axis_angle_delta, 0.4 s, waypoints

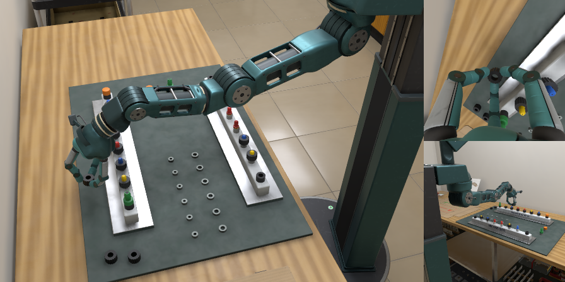R 752 289 946, 28 8 -96, -92 -25 -29, 23, tips 0 -19 152, 18 10 152, -17 10 152. Base. Camera 468 1140 1804, -2 -75 -66, -100 3 0

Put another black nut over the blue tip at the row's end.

position: 0.0 0.0 9.7; rotation: -0.28 0.95 -0.10 0.1; gripper: 0.8; thumb: 0.0 1.2 -0.6; index: -1.5 -0.9 -0.8; middle: 1.6 -0.9 -0.8
base: 0.0 0.0 0.0
